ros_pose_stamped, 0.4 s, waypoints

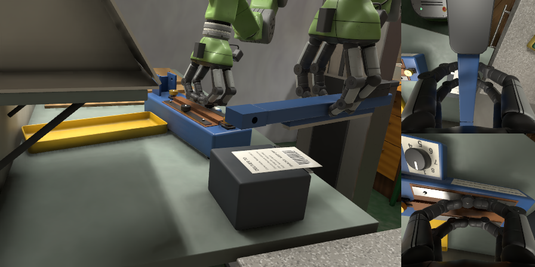R 511 88 75, 17 3 -99, -20 98 0, 16, tips 18 -16 130, 18 16 130, -18 7 127, -18 -7 127. L 482 396 160, 0 0 -100, 1 100 0, 29, tips 19 22 146, 18 -23 146, -18 -23 146, -18 22 146. Base. Camera 926 731 292, -50 -79 -35, -85 52 5
right_pose: {position: {x: 0.5113, y: 0.0876, z: 0.0751}, orientation: {x: -0.099, y: 0.991, z: 0.008, w: 0.085}}
right_gripper: {position: 0.0158}
right_thumb: {thumb_x: 0.0183, thumb_y: -0.0161, thumb_z: 0.1296}
right_index: {index_x: 0.0184, index_y: 0.0157, index_z: 0.1300}
right_middle: {middle_x: -0.0184, middle_y: 0.0072, middle_z: 0.1268}
right_ring: {ring_x: -0.0184, ring_y: -0.0070, ring_z: 0.1269}
left_pose: {position: {x: 0.4824, y: 0.3958, z: 0.1599}, orientation: {x: 0.004, y: 1.000, z: -0.001, w: 0.001}}
left_gripper: {position: 0.0288}
left_thumb: {thumb_x: 0.0185, thumb_y: 0.0222, thumb_z: 0.1457}
left_index: {index_x: 0.0184, index_y: -0.0227, index_z: 0.1457}
left_middle: {middle_x: -0.0184, middle_y: -0.0227, middle_z: 0.1457}
left_ring: {ring_x: -0.0184, ring_y: 0.0222, ring_z: 0.1458}
base: {forward: 0.0000, left: 0.0000, turn_left: 0.000}

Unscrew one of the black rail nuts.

right_pose: {position: {x: 0.5003, y: 0.0996, z: 0.0745}, orientation: {x: -0.552, y: 0.830, z: 0.046, w: 0.070}}
right_gripper: {position: 0.0008}
right_thumb: {thumb_x: 0.0183, thumb_y: -0.0149, thumb_z: 0.1296}
right_index: {index_x: 0.0184, index_y: 0.0120, index_z: 0.1293}
right_middle: {middle_x: -0.0184, middle_y: 0.0109, middle_z: 0.1293}
right_ring: {ring_x: -0.0184, ring_y: -0.0102, ring_z: 0.1281}
left_pose: {position: {x: 0.4826, y: 0.3957, z: 0.1610}, orientation: {x: 0.004, y: 1.000, z: -0.001, w: 0.001}}
left_gripper: {position: 0.0142}
left_thumb: {thumb_x: 0.0185, thumb_y: -0.0100, thumb_z: 0.1297}
left_index: {index_x: 0.0184, index_y: 0.0242, index_z: 0.1158}
left_middle: {middle_x: -0.0174, middle_y: 0.0233, middle_z: 0.1157}
left_ring: {ring_x: -0.0184, ring_y: -0.0229, ring_z: 0.1183}
